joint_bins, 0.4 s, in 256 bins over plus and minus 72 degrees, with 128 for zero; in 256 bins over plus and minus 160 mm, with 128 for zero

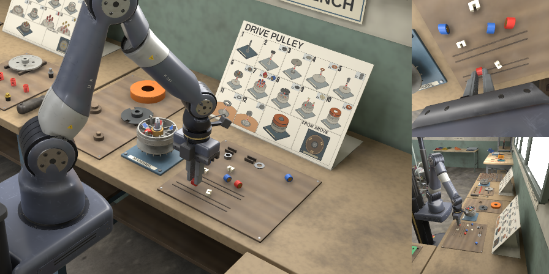R joints 31 29 110 0 42 -31, 358 -185 36, 0 0 -100, 0 -100 0, 13. Torso joints 447. Base. Camera -681 -969 1000, 68 49 -54, 61 -79 5

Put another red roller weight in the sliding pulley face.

119 111 122 128 152 128 21 128 128 128 128
